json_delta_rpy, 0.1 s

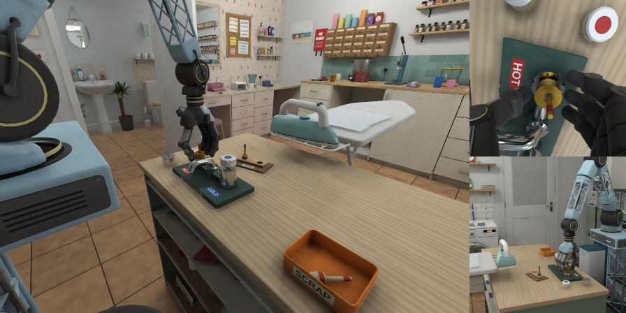R 511 200 77, 1 0 -100, 99 15 1, 48, tips 0 -37 176, 30 34 178, 0 35 178, -30 34 178. Camera 129 -455 386, 59 70 -40, 76 -65 -1

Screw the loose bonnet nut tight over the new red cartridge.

{"arm": {"position": {"x": 0.5, "y": -0.1, "z": -0.6}, "rotation": {"roll": 0.1, "pitch": -0.1, "yaw": 12.3}}}
